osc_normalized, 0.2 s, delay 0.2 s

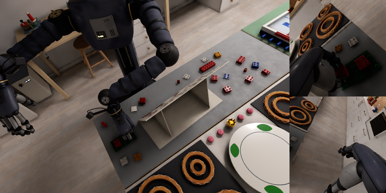R 610 -227 334, 0 0 -100, 97 25 0, 96, tips 15 -12 123, 21 106 124, 4 106 125, -13 107 122, -28 104 102. L 603 56 49, -1 1 -100, -88 -47 0, 26, tips 16 -24 124, 24 -66 125, 6 -66 125, -10 -43 56, -22 -42 51. Base. Camera 893 267 796, -55 -12 -83, 4 98 -17

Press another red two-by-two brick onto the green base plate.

[0.000, 0.000, 0.000, 0.000, 0.000, 0.000, -1.00, 0.000, 0.000, 0.000, 0.000, 0.000, 0.000, 0.000, 0.000, 0.000, 0.000, 0.000, 0.000, 0.000, 0.000, 0.000, 0.003, 0.003, -0.014, -0.001, 0.000, 0.005, 0.76, 0.000, 0.000, 0.000, 0.000, 0.000, 0.000, 0.000, 0.000, 0.000, 0.000, 0.000, 0.000, 0.000, 0.000, 0.000, 0.000, 0.000, 0.000]
